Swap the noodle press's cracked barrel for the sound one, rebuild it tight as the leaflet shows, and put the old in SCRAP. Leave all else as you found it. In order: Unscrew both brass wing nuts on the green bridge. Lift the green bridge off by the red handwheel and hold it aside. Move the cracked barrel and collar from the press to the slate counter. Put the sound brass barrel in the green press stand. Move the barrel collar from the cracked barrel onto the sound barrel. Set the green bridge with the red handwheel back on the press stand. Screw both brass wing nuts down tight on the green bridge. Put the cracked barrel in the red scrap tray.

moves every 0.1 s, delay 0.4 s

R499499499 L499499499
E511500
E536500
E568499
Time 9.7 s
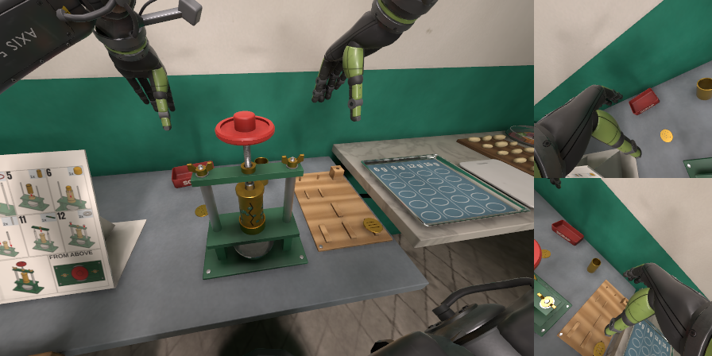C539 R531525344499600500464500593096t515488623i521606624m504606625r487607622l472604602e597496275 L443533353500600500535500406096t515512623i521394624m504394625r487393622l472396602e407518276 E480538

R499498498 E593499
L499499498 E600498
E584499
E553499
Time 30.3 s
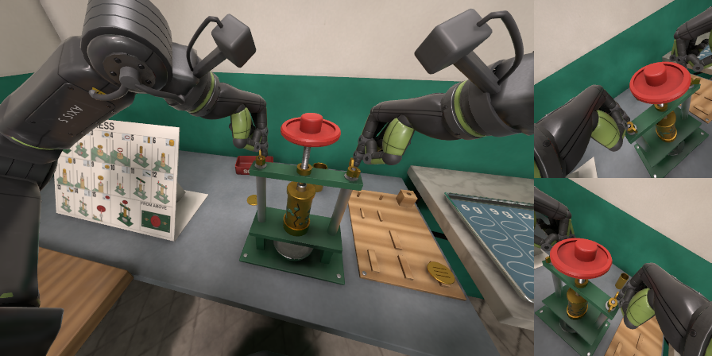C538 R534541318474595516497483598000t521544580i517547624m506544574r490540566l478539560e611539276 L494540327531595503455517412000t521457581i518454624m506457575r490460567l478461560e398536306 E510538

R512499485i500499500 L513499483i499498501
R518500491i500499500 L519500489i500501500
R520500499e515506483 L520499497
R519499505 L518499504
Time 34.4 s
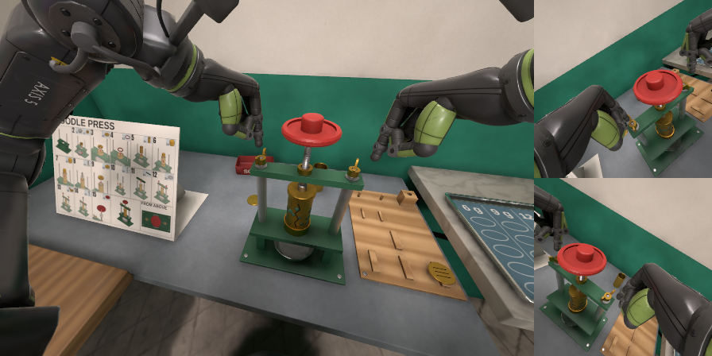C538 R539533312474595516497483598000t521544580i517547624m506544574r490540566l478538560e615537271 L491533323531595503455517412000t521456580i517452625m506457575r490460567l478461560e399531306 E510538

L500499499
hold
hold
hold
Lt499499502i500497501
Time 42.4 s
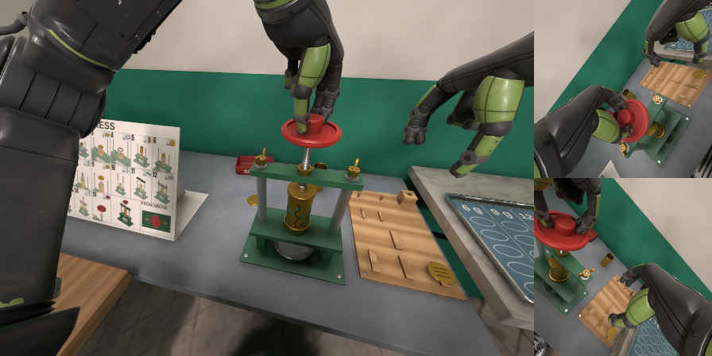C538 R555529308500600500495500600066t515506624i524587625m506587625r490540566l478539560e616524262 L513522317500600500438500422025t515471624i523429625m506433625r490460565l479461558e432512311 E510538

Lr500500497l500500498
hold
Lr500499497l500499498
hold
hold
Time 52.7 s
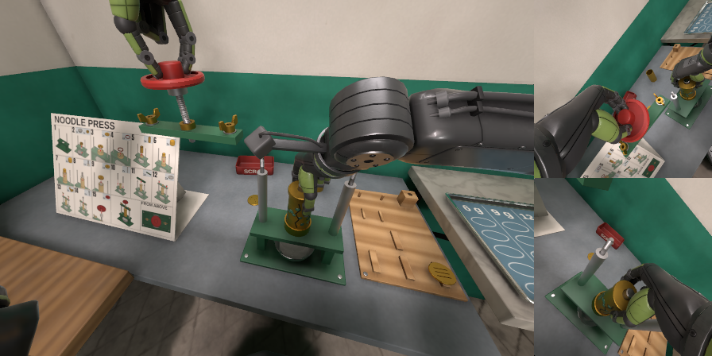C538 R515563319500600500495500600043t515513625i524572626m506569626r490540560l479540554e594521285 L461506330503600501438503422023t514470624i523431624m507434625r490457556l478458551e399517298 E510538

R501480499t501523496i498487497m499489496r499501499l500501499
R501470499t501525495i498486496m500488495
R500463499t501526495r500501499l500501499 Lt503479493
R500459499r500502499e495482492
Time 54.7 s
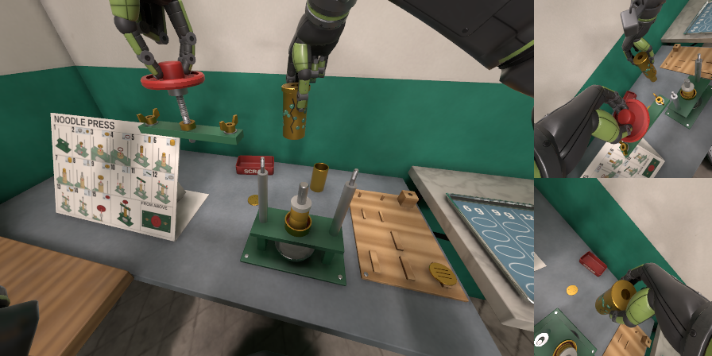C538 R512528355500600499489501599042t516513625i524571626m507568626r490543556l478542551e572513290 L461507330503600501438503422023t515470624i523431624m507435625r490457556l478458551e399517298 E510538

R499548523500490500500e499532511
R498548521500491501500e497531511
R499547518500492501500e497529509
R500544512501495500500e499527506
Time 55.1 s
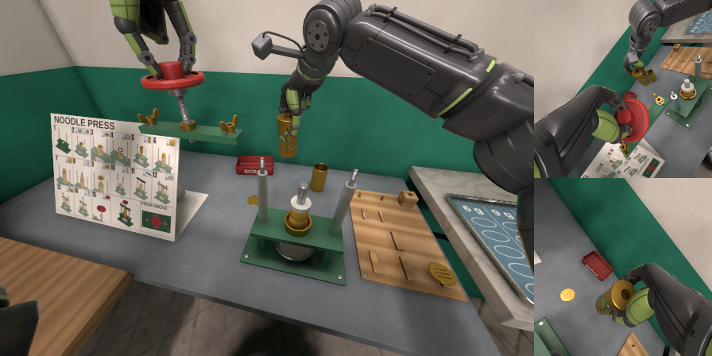C538 R511552369501600500473500596042t516513625i524571626m507568626r490543556l478542551e573526296 L461507329503600501438503422023t515470624i523431624m507435625r490457556l478458551e399517298 E510538

R500540506501497500500e501523504
R500533501e503519502
R501524499e503515501
R501516498e501509501
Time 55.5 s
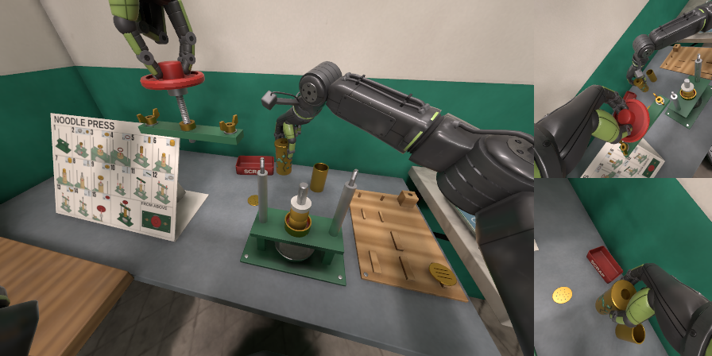C538 R510574377500600500462500593042t516513625i524571626m507568626r490543556l478542551e573539300 L461507329503600501438503422023t515470624i523431624m507435625r490457556l478458551e399517297 E510538

R500509499e500506500
R501506499e500504500
R501505498e499502501
R501502498
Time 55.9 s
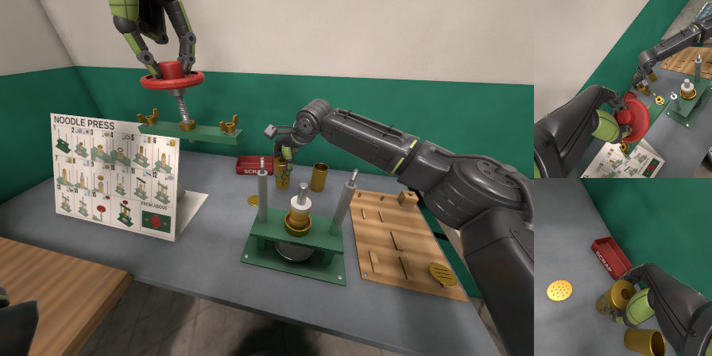C538 R510586378500600500461500592042t516513625i524571626m507568626r490543556l478542551e574546300 L461507329503600501438503422023t515470624i523431624m507435625r490457556l478458551e399517297 E510538

Rm499489496
hold
hold
hold
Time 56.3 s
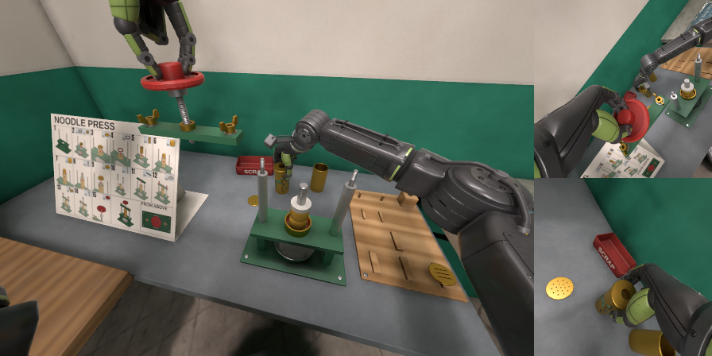C538 R510590378500600500461500592042t515513625i524571626m507568625r490543556l478542551e574547300 L461507329503600501438503422023t515470624i523431624m507435625r490457556l478458551e399517298 E510538

R500500499t502519497i499489497m500492497
Rt500507499i500496499m500497499
Rt500499500i500501500m500501500
Rt500498500i500504500m500504500
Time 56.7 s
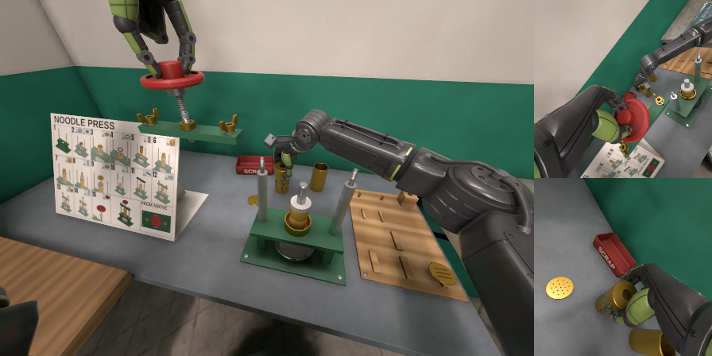C538 R510590378500600500461500592042t515513625i524571626m506568626r490543556l478542551e574547301 L461506329503600501438503422023t515470624i523431624m507435625r490457556l478458551e399517298 E510538

Rt500496500i500506500m500506500
Rt501489500i500517500m500521500r500498504l500498504
Ri500514500m500517500l500499503
Rt500498500i500509500m501511500r500498507l501498506
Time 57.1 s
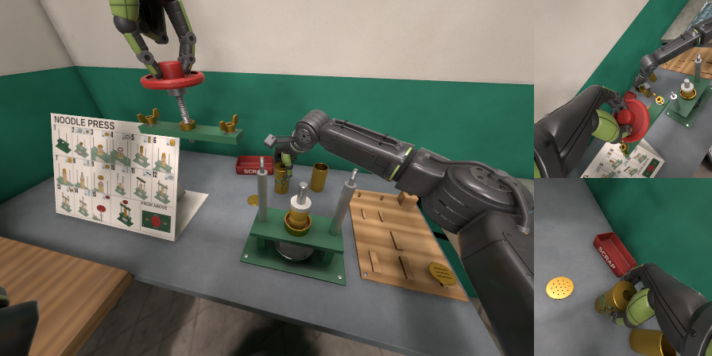C538 R510590378500600500461500592045t515510624i524572626m505569626r490543556l478542551e574547301 L461507330503600501438503422023t515470624i523431624m507435625r490457556l478458551e399517298 E510538

Rt500505500r500500504l500500503
R501493499r500500504l500500503
R501485499i500499500r500500502l500500502
R501476498r500500502
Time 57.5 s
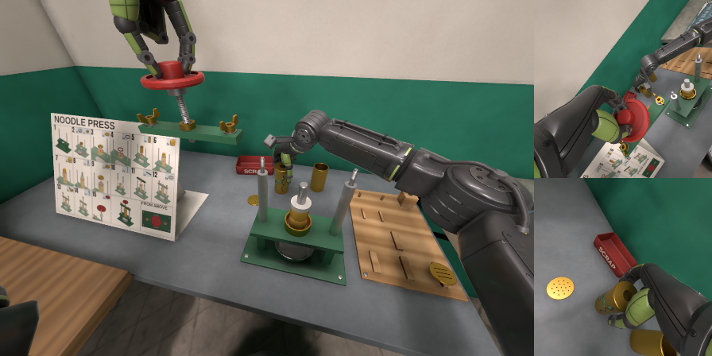C538 R510590378500600500461500592072t515500624i524587626m506587626r490541559l478541554e574547301 L461507330503600501438503422023t515470624i523431624m507435625r490457556l478458551e399517298 E510538

R502467498r500500502
R512468499500502500500l501500501
R526476500500504500500r500499501
R539487501500506500500
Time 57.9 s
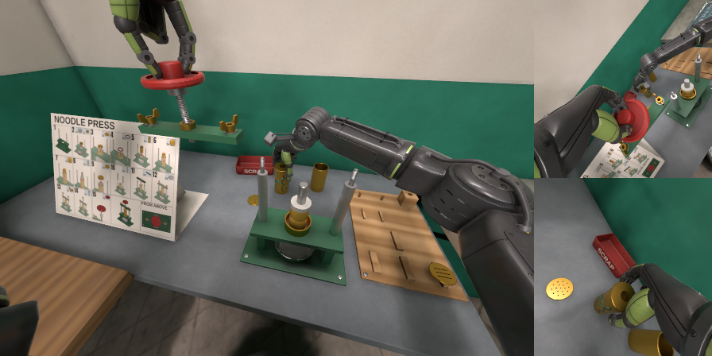C538 R510586378500600500461500592067t515506625i524588626m506588626r490541564l478540558e574544300 L461507329503600501438503422023t515470624i523431624m507435625r490457556l478458551e399517298 E510538

R545494502500507500500l500499501e524498491
R545498502500507500500e523499491
R542499501500506500500e521500491
R535499500500505500500e517500492
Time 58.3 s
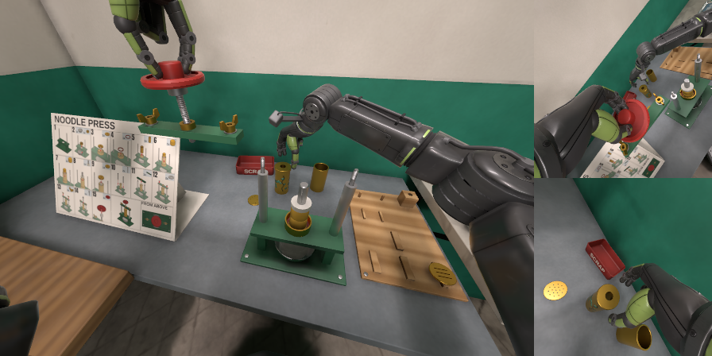C538 R518575378500600500465500594067t515506625i524587626m506588626r490540566l479540559e579540298 L461507329503600501438503422023t515470624i523431624m507435625r490457556l478458551e399517298 E510538

R526498500500504500500
R516498500500503500500
hold
hold
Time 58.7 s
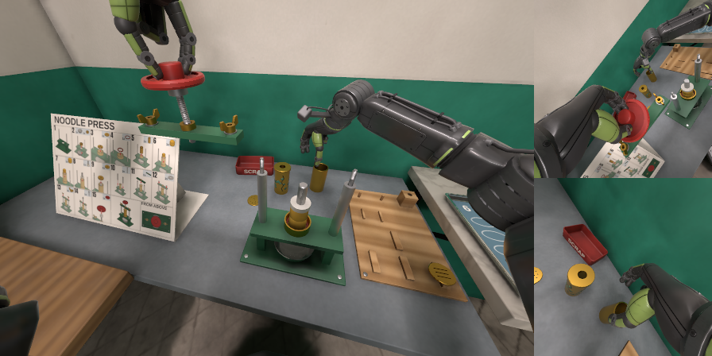C538 R536575379500600500475500597067t515506625i524587626m506588626r490540566l479539560e588540294 L461507330503600501438503422023t515470624i523431624m507435625r490457556l478458551e399517298 E510538

hold
R501499499
hold
hold
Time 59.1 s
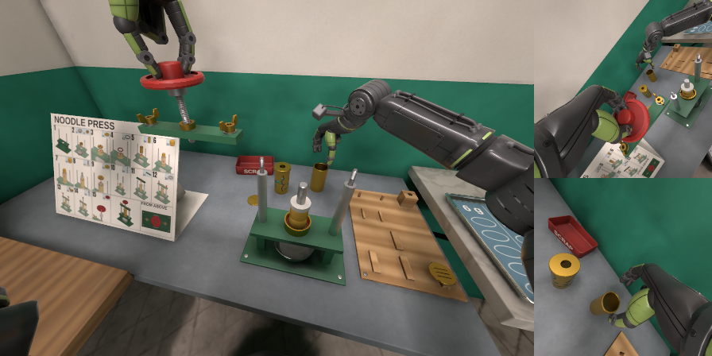C538 R542574380500600500478500598067t515506625i524587626m506588626r490540566l479539560e590540293 L461507330503600501438503422023t515470624i523431624m507435625r490457556l478458551e399517298 E510538

hold
R502508499
R503517500
R503524501
R503526500
R502523499
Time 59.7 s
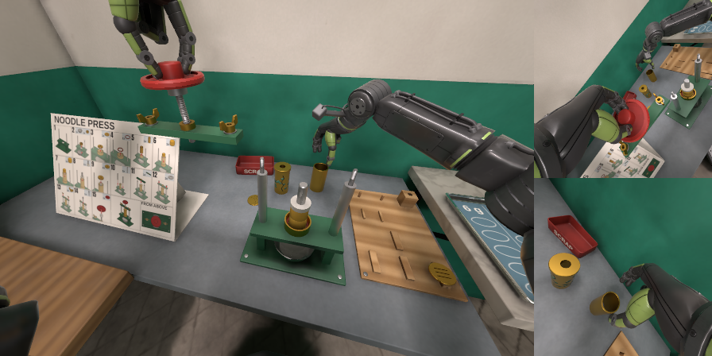C538 R542575380500600500478500598067t515506625i524587626m506588626r490540566l479539560e590541293 L461507330503600501438503422023t515470624i523431624m507435625r490457556l478458551e399517298 E510538

R502517499
R501509499
hold
R500499499
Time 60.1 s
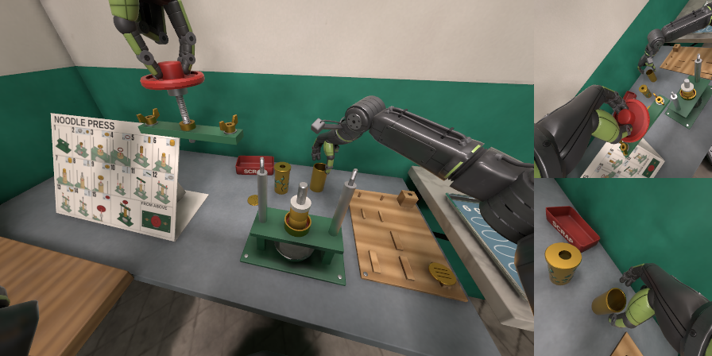C538 R543586380500600500478500598067t515506625i524587626m506588626r490540566l479539560e592546293 L461507330503600501438503422023t515470624i523431624m507435625r490457556l478458551e399517298 E510538

Rt500505500i500497500m500495500
hold
Ri500497500m500495500
Rt500504500i500497500m500494500
Rt500504500i500496500
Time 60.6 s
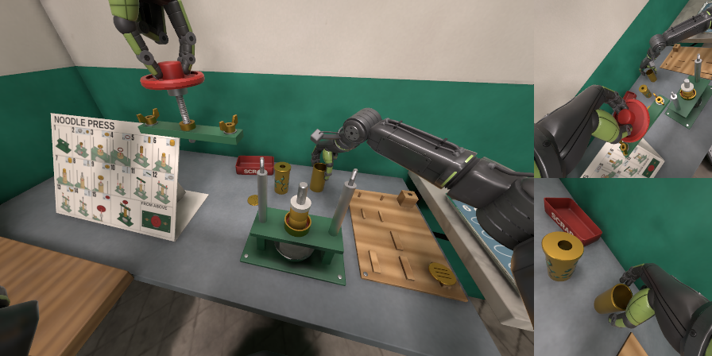C538 R543589381500600500478500598065t515507625i524587626m506587626r490540566l479539560e592548293 L461507330503600501438503422023t515470624i523431624m507435625r490457556l478458551e399517298 E510538

Rt500499500i500496500m500494500
Ri500496500m500494500
Ri500495500m500494500
Ri500494500m500494500
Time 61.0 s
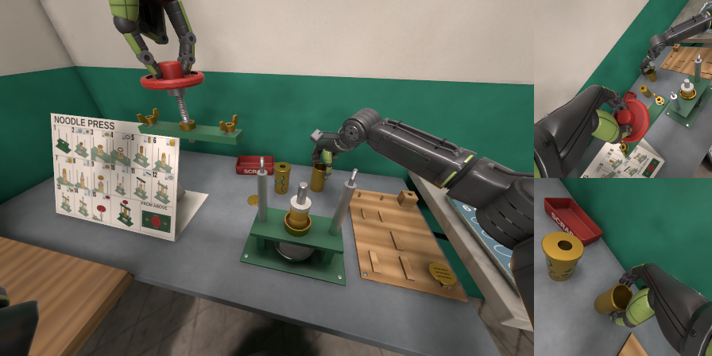C538 R543589381500600500478500598056t515511625i524583626m506580626r490540566l479539560e592548293 L461507330503600501438503422023t515470624i523431624m507435625r490457556l478458551e399517298 E510538

Ri500494500m500494500
Ri500494500m500494500
Ri500493500m500494500
Ri500493500m500499499
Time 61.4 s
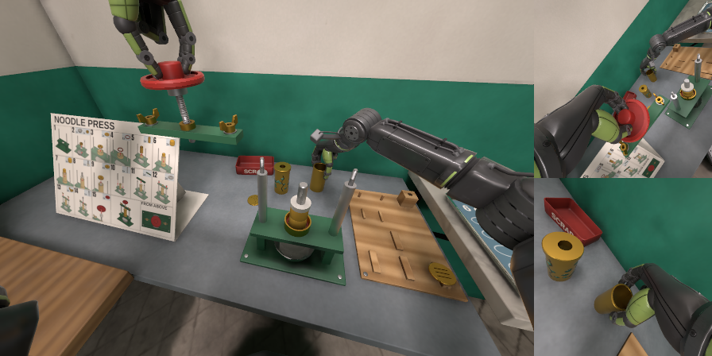C538 R543589381500600500478500598051t515510625i524577626m506573626r490540566l479539560e592548293 L461507330503600501438503422023t515470624i523431624m507435625r490457556l478458551e399517298 E510538

Rt500507500i499497499m500496498
Rt501517499i499494498m500493497r500500498l501501498
Rt501526496i499490497m499489496r500500497
Rt502525496i499489497r500500497l501500497
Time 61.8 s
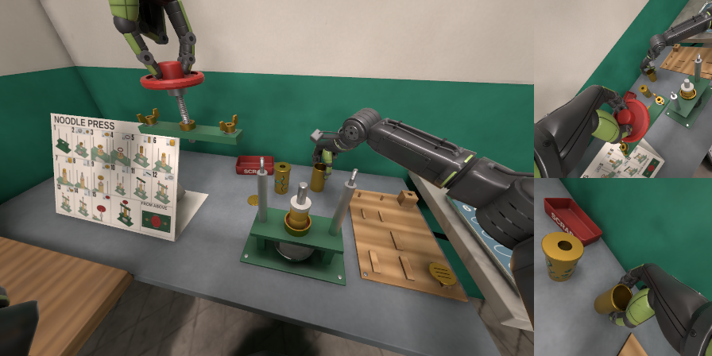C538 R543589381500600500478500598045t515509625i524570626m506567626r490540566l479539560e592548293 L461507330503600501438503422023t515470624i523431624m507435625r490457556l478458551e399517298 E510538

Rt502526496i498486497m499487496r500500497l500500497
Rr500500497
Rr500500497l500500498
Ri498486496r500500497l501501498
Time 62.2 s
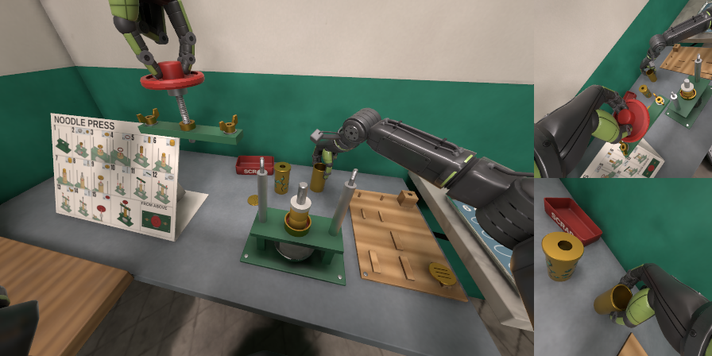C538 R543589381500600500478500598042t515512624i524570626m506567625r490540564l479540558e592548293 L461507329503600501438503422023t515470624i523431624m507435625r490457556l478458551e399517298 E510538

R501497499
R501489499t501526495r500501497l500501498
R500478499
R500462498e495481501
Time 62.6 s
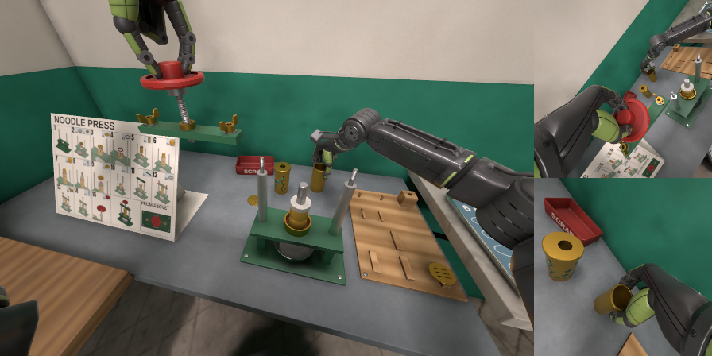C538 R543589381500600500478500598041t515511625i524569626m505566626r490540560l479540555e592548293 L461507330503600501438503422023t515470624i523431624m507435625r490457556l478458551e399517298 E510538

R500449497r499501499l500501498e493474500
R499444494e492472499
R496444489500501500500e492473498
R493447483500503500500r500502499e495472494
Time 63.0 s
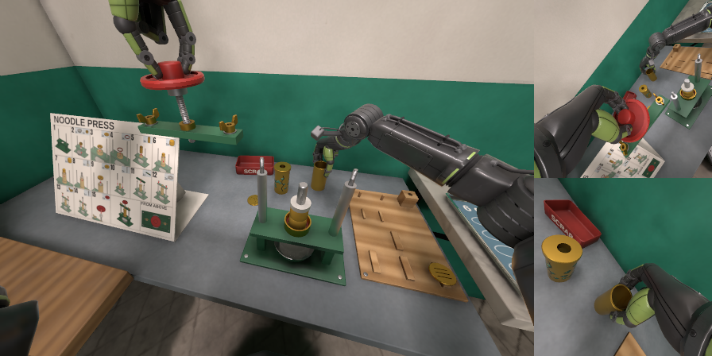C538 R543584380500600500478500598041t515512625i524569626m505566626r490541557l479541553e591544293 L461507329503600501438502422023t515470624i523431624m507435625r490457556l478458551e399517297 E510538

R490449477500504500500
R488453471500504500500
R487454468500504500500
R487455468500505500500
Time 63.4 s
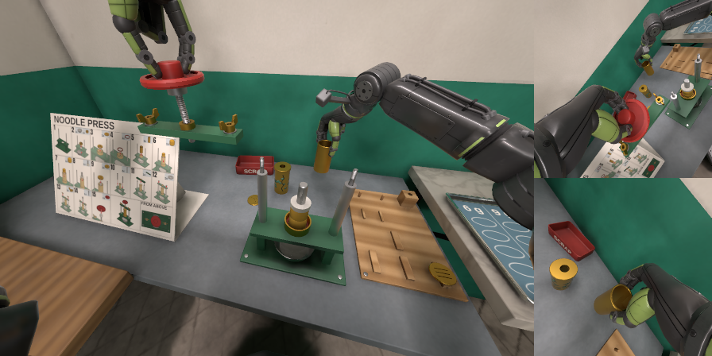C538 R542561377500600500479500598041t515512624i524569626m505566626r490541557l478542551e589531292 L461506329503600501438503422023t515470624i523431624m507435625r490457556l478458551e399517298 E510538

R486456468500505500500
R486458466500505500500 Lt504479494i499510497m499514494
R485459464499504500500e492474488
R483465460499503500500e493475487
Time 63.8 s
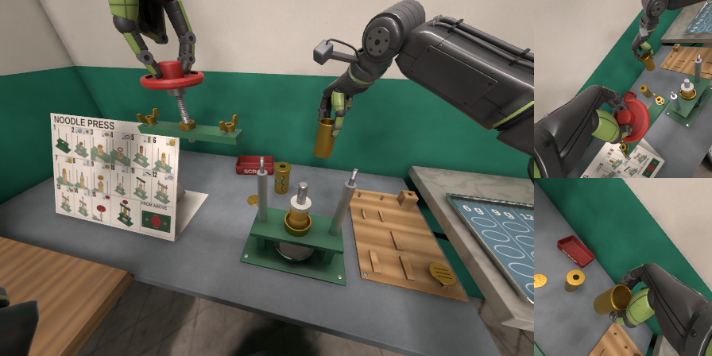C538 R536539364500600500487500599041t515511624i524569626m505566626r490543556l478542551e588521288 L461506329503600501438503422023t515470624i523431624m507435625r490457556l478458551e399517298 E510538

R481472457500503500500e496480486
R480482453e499485487 Lt501478493m500512495
R480490451e501488488
R480497452e502490490
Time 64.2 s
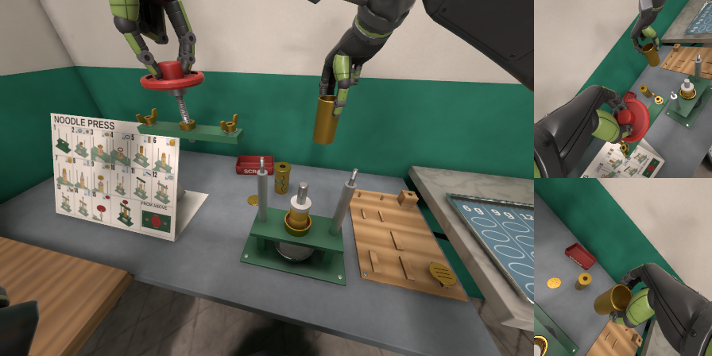C538 R529524351500600500492500600041t515512624i524569626m505566626r490543556l478542551e585510283 L461507330503600501438503422022t517471625i524431624m506436625r490457556l478458551e399517298 E510538

R482503456e501492492
R487513468
R493522481
R498524492
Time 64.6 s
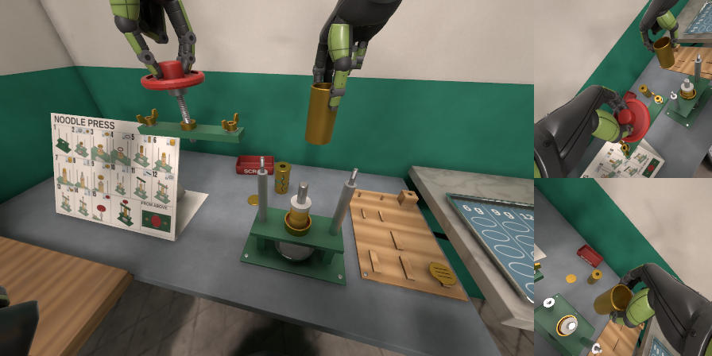C538 R520518331501600501494499600041t515512624i524569626m505566626r490543556l478542551e585504278 L461506330503600501438503422022t516471625i524431624m506436625r490457556l478458551e399517298 E510538

R500520497
R501510498 Lt500478492
hold
Rt500526495m501489496
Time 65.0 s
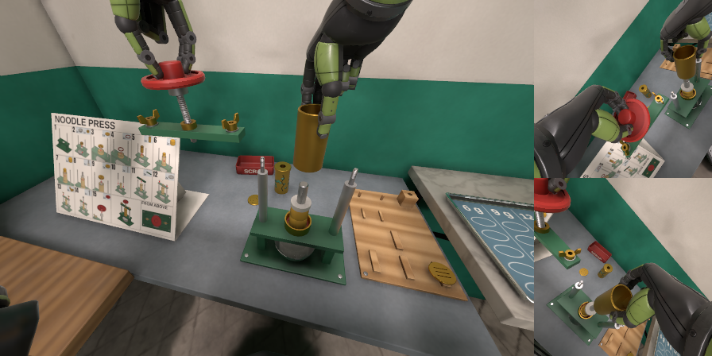C538 R515525319501600500494500600041t515511624i524569626m505566626r490543556l478542551e588505277 L461506330503600501438503422022t516471625i524431624m506436625r490457556l478458551e399517298 E510538

hold
hold
hold
hold
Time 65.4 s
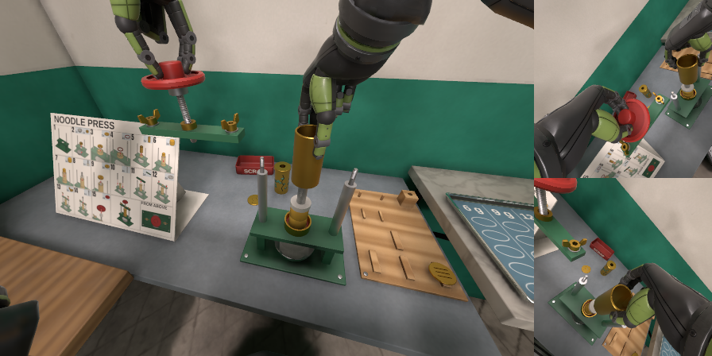C538 R515530319500600500494500600041t515511624i524569626m505566626r490543556l478542551e588506278 L461506330503600501438503422022t515471624i524431624m506436625r490457556l478458551e399517298 E510538

R501506501500501501500
R502515502
R502522502
R502524501
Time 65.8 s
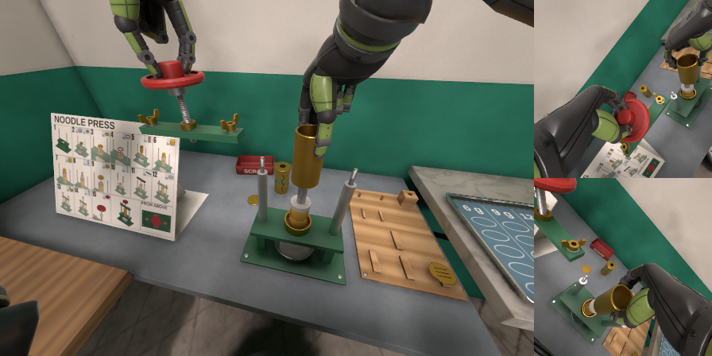C538 R515530319500600500494500600041t514511624i524569626m507566626r490543556l478542551e588506278 L461506330503600501438503422022t515471624i524431624m506436625r490457556l478458551e399517298 E510538

R501521500t503526496e506508503
R501516499e505505501
R501512498
R501510498
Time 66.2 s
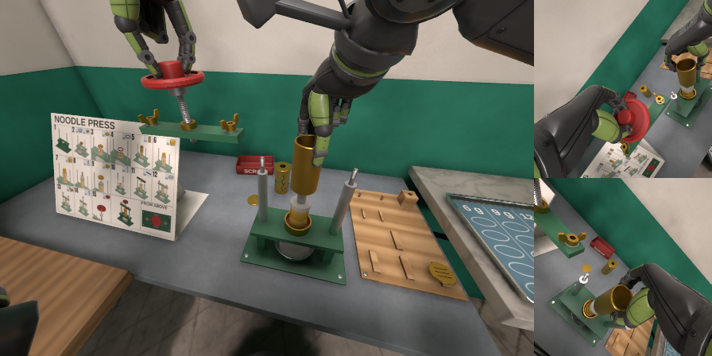C538 R515539320500600500495500600041t514511624i524569626m507566626r490543556l478542551e590511280 L461506330503600501438503422022t515471624i524431624m506436625r490457556l478458551e399517298 E510538

R500510499
R500511499
R501515499
R501518498
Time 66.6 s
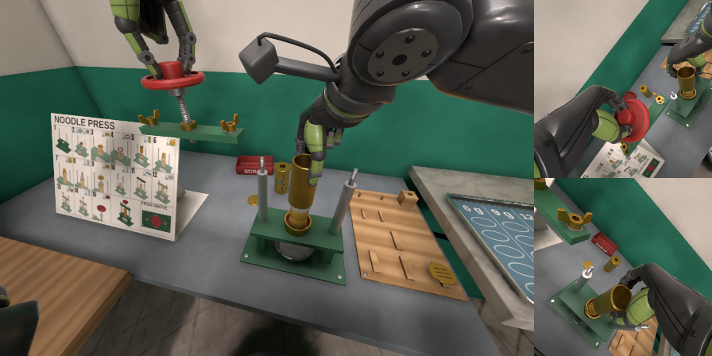C538 R515546320500600500495500600041t515511624i524569626m507566626r490543556l478542551e592513281 L461506330503600501438503422022t515471624i524431624m506436625r490457556l478458551e399517298 E510538

R501517498
R501514499
R501512499
R500509498
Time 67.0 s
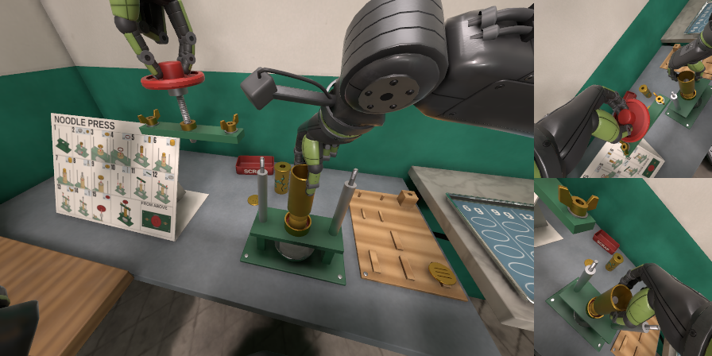C538 R515553320500600500495500600041t515511624i524569626m507566626r490543556l478542551e593516282 L461506330503600501438503422022t515471624i524431624m506436625r490457556l478458551e399517298 E510538

R500508498
R501507499
R501504499
hold
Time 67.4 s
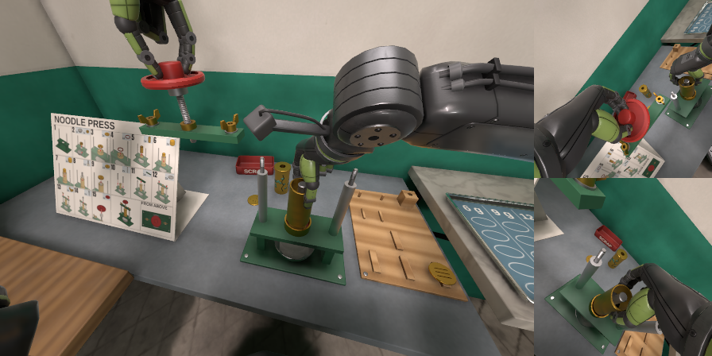C538 R515560320500600500495500600041t515511624i524569626m507566626r490543556l478542551e593519284 L461506330503600501438503422022t515471624i524431624m506436625r490457556l478458551e399517298 E510538

hold
Rt501514499i499493498m500494498
Rt500499500i500499500m500499500
Rt500498500i500502500m500502500
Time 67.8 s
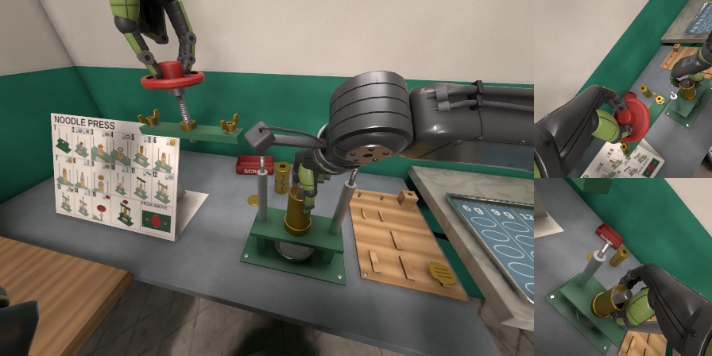C538 R515562320500600500495500600041t515511624i524569626m507566626r490543556l478542551e594520284 L461506330503600501438503422022t515471624i524431624m506436625r490457556l478458551e399517298 E510538

Rt500497500i500504500m500504500
Rt500492499i500514499m500517499r500499502l500499501
Rt500489499i500518499m500524498r500500504l501497503
Rt500495500i500513500m500517499r500499503l501498505
Rt500503500m500506500r500498506
R501493499t501506500l500500502
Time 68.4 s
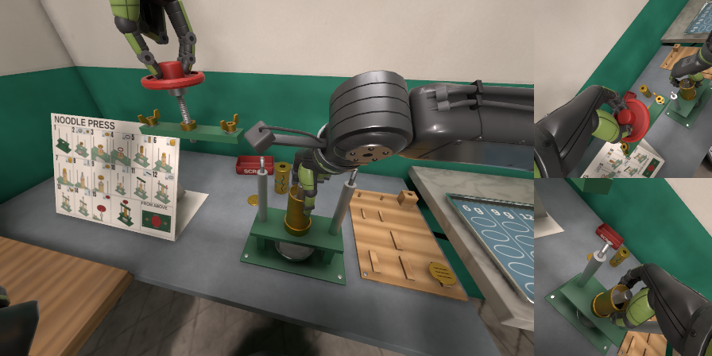C538 R515562320500600500495500600052t515506624i524575626m507572626r490543556l478542551e593520284 L461506330503600501438503422022t515471624i524431624m506436625r490457556l478458551e399517298 E510538

R501483499i500499500r500500503l500500503e500491495
R501471498t500502500r500500502e498485493 Lt500479493
R501460498r500500502l500500503e496483492
R500453499e493481492
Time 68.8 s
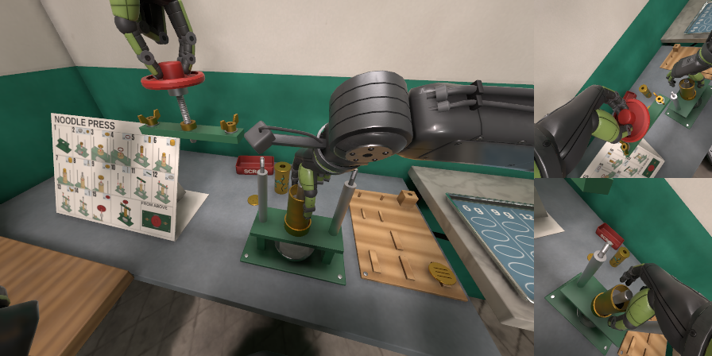C538 R515561320500600500495500600068t515505624i524588626m507588625r490540563l479539556e593520284 L461506330503600501438503422022t515471624i524431624m506436625r490457556l478458551e399517298 E510538

R499451502r500500501e490481493
R498459514e487486498
R497475534e484496507
R496490550501499500500e481504515
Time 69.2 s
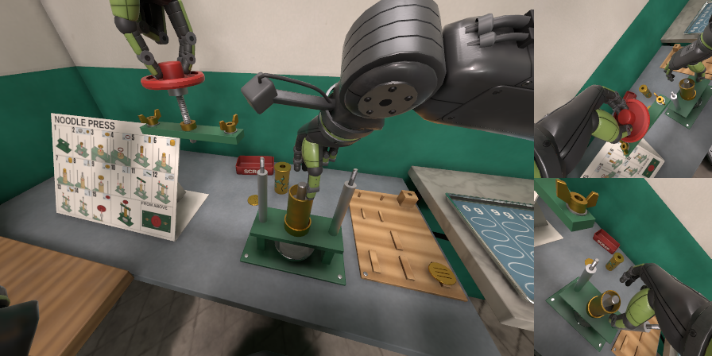C538 R515546320500600500495500600067t515506624i524587625m507588625r490540565l478539559e592513281 L461506330503600501438503422022t514471624i524432624m506436625r490457556l478458551e399517298 E510538

R496499555e479508517
R497507554501498500500e480512518
R498516552501495500500e482517519
R498525548501492500500e486521518
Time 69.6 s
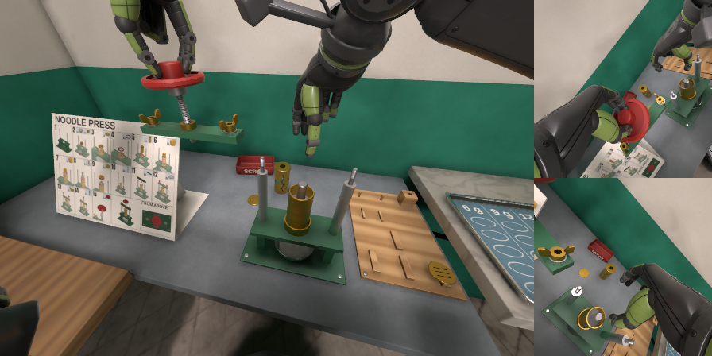C538 R513534337500600500494500600067t515506624i524587625m507588625r490541566l478539559e584510283 L461507330503600501438503422022t514471624i524432624m506436625r490457556l478458551e399517298 E510538

R498534543501489500500
R497539538501487500500
R498543536501486500500
R498544533501487500500
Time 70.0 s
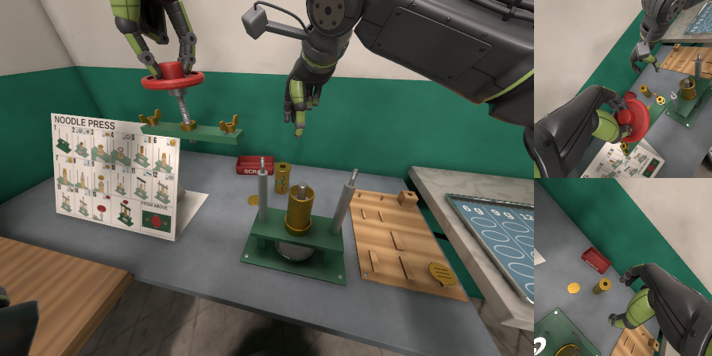C538 R512540357500600499487501599067t515506624i524587625m507588625r490541566l478539559e576516291 L461507330503600501438503422022t514471624i524432624m506436625r490457556l478458551e399517298 E510538

R499544529501489500500
R499539519501492501500 Lt502479493
R499530508501496501500e500516504
R500518500
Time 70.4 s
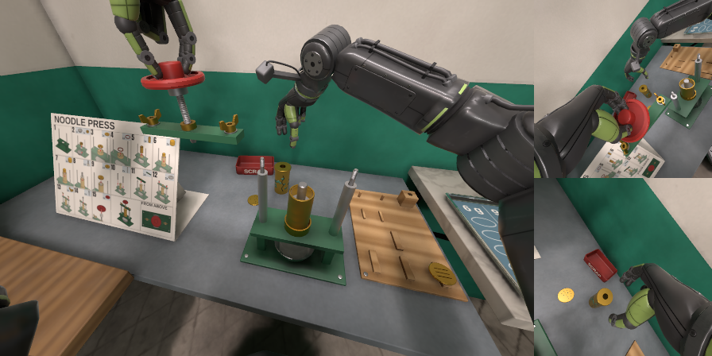C538 R511558373500600499468501595067t515506624i524587625m507588625r490541566l478539559e572530298 L461506330503600501438503422022t514471624i524432624m506436625r490457556l478458551e399517298 E510538

R501506498
R501501498500500500500
hold
hold
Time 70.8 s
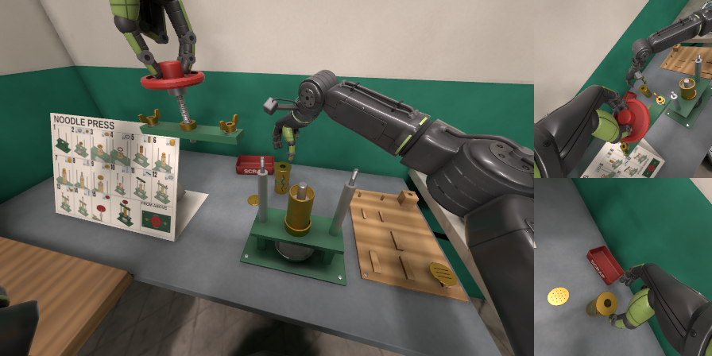C538 R510572378500600500461500592067t515506624i524587625m507588625r490541566l478539559e571537300 L461506329503600501438503422022t515471624i524432624m506436625r490457556l478458551e399517298 E510538

hold
hold
R501498499
hold
hold
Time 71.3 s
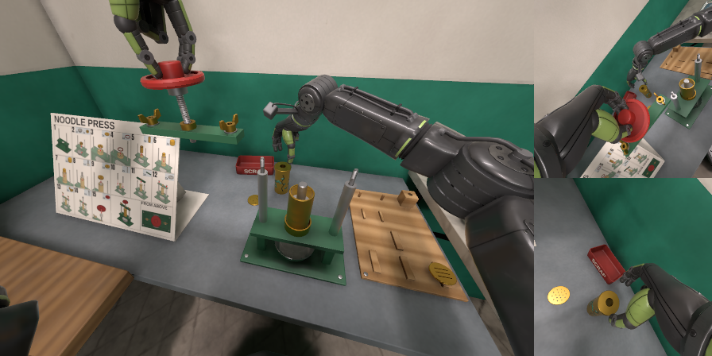C538 R510572378500600500461500592067t515506624i524587625m507588625r490541566l478539559e571537300 L461506330503600501438503422022t515471624i524432624m506436625r490457556l478458551e399517298 E510538

hold
R501505498
R501512498
R502517498
R502517498
R501516498
R500513498
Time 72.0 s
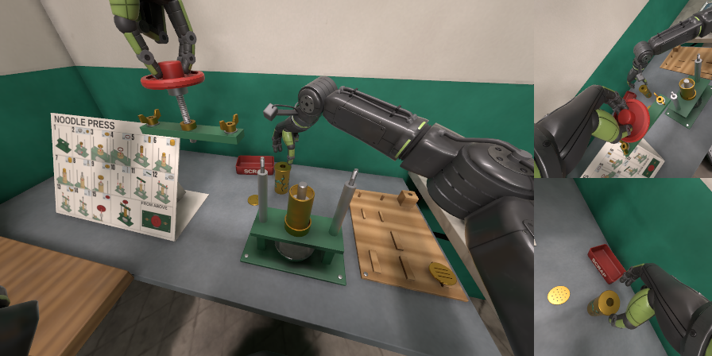C538 R510575378500600500461500592067t515506624i524587625m507588625r490541566l478539559e572539300 L461506330503600501438503422022t515471624i524432624m506436625r490457556l478458551e399517298 E510538

R500506499
R501501499
hold
Rt500506500i500495500m499495500
